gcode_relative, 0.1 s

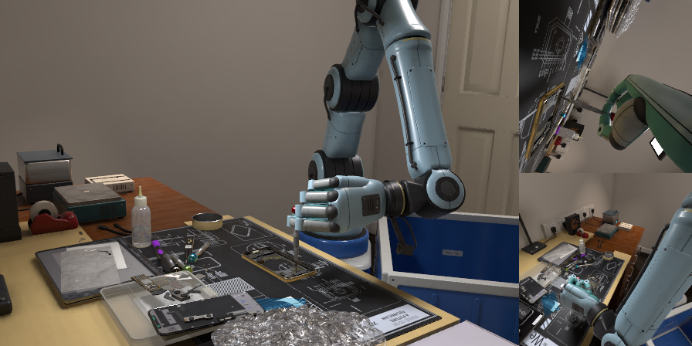R 299 501 110, 96 -23 -16, 25 96 10, 0, tips 21 45 128, 23 64 130, 8 53 75, -12 51 67, -26 49 61. Camera 180 1314 361, 21 -96 -21, -98 -21 2

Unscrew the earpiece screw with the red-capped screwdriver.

G4 P0
